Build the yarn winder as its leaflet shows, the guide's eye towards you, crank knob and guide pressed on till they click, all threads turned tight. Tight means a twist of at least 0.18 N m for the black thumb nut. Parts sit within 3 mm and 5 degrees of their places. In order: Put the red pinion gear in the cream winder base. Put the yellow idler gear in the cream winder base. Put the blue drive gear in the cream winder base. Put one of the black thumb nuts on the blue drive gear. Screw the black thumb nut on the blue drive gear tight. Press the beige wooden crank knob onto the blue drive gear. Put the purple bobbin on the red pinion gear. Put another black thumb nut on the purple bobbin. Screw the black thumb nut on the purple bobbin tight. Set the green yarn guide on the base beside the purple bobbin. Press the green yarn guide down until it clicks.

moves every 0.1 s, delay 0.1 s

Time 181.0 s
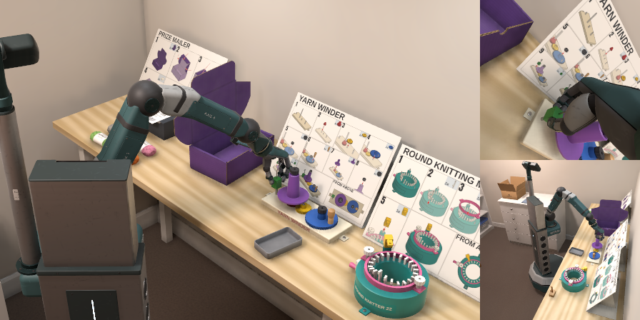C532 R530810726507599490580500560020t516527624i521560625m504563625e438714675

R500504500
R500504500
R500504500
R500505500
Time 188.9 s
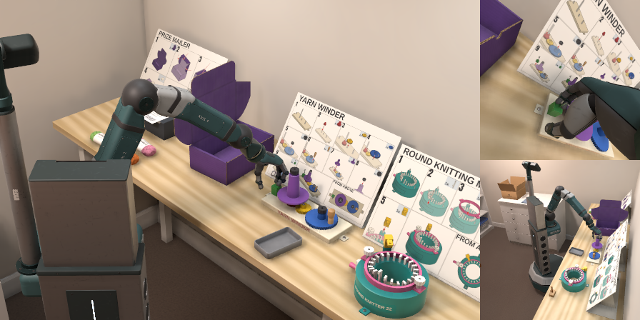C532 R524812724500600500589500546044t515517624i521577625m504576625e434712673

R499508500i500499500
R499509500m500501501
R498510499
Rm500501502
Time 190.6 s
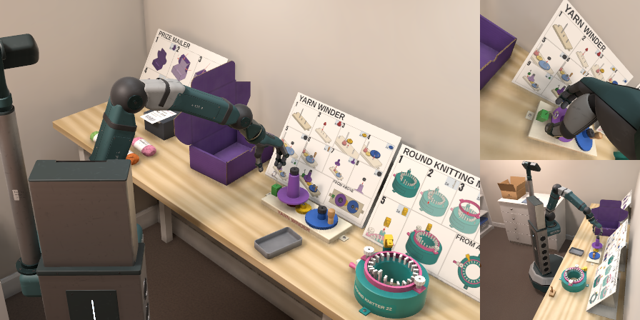C532 R524796724500600500589500546044t515517624i521576625m504576626e428709670

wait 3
R500500501
hold
R500500501
hold
hold
R499488500t500494500i500507500m500506500
R499475500t500482500i500519500m500518500
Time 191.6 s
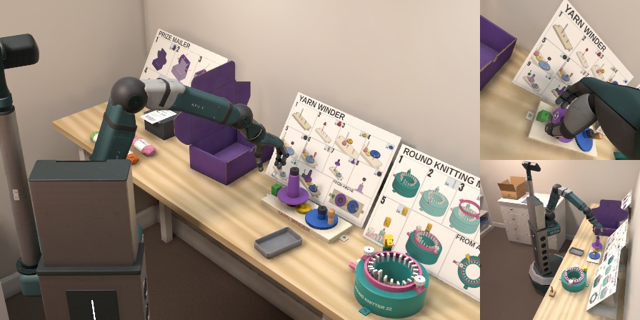C532 R524795724500600500589500546044t515517624i521576625m504576626e428709670

R496463498t500475500i500526500m500527500
R493457496t500478499m500524499
R487459493t500486498m500514499
R480466489i500505499
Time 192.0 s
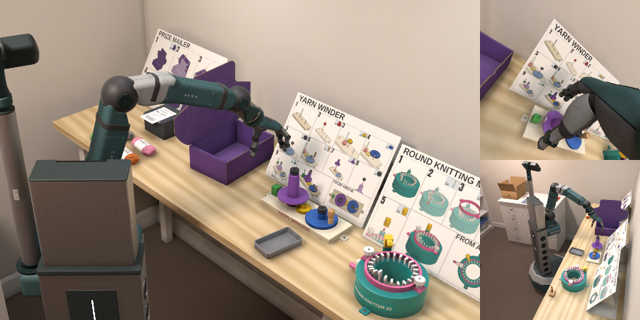C532 R522781723500600500589500546092t515494625i522601626m504601626e422707667

R471475484
R464481480
R462485479
R464488481500501501500
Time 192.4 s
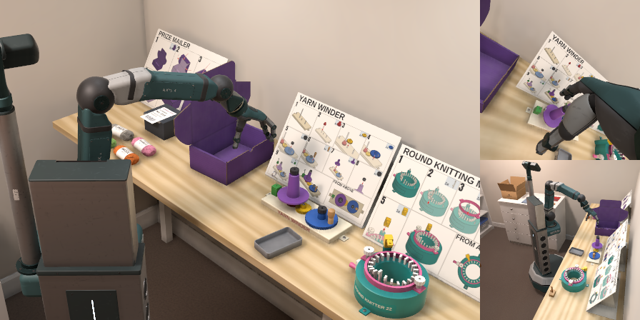C532 R510769717500600500589500546096t515488623i522604625m504606625e408704660

R473496485
R483503490
R492506496
R497505499500500500500
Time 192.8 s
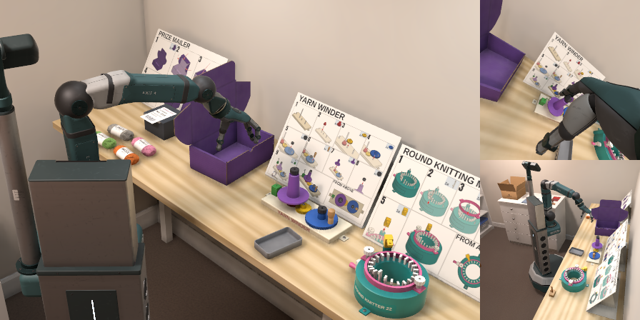C532 R498767710500600500589500545096t515488623i522604625m504606625e396704654

R500504500
hold
hold
hold
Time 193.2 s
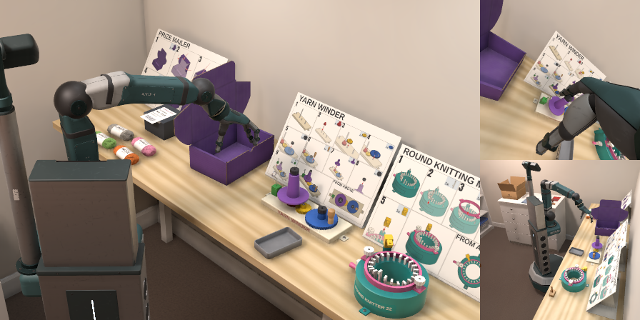C532 R498768710500600500589500545096t515488623i522604625m504606625e395704653

hold
hold
hold
hold
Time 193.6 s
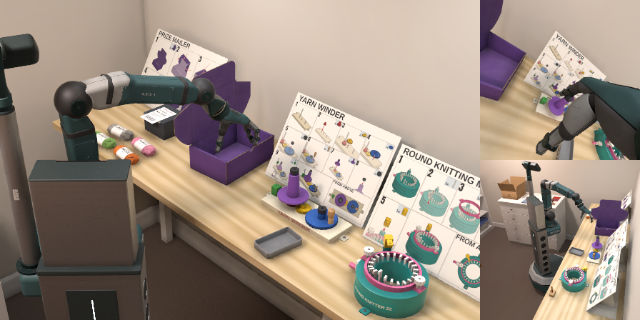C532 R498768710500600500589500545096t515488623i522604625m504606625e395704653

hold
hold
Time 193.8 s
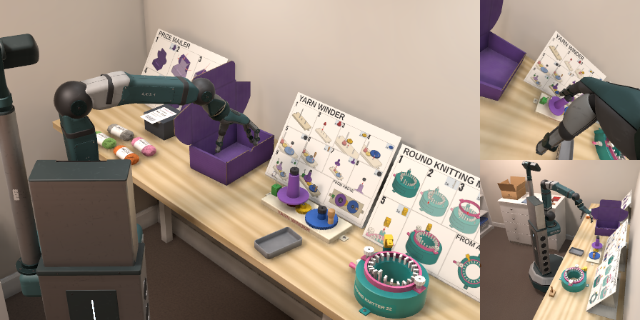C532 R498768710500600500589500545096t515488623i522604625m504606625e395704653

hold
hold
hold
hold
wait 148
done
